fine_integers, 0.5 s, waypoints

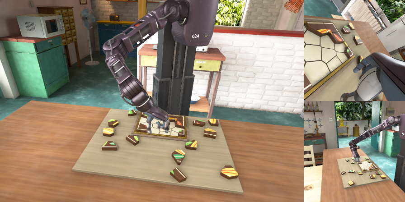R 419 -336 65, 12 -2 -99, 25 97 1, 34, tips 12 8 104, 13 71 105, 5 37 62, -9 34 55, -18 33 50. Base. Camera 926 -572 497, -81 33 -48, 35 93 4
41904,-33574,6532,3789,29991,-133,3384,1232,754,10427,1275,7102,10549,528,3694,6216,-870,3365,5516,-1817,3260,5015,0,0,0

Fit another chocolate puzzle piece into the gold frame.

51481,-29637,4721,-399,28821,97,3419,1233,773,10424,1278,7121,10549,530,3693,6174,-875,3364,5518,-1790,3263,5028,5,2,1
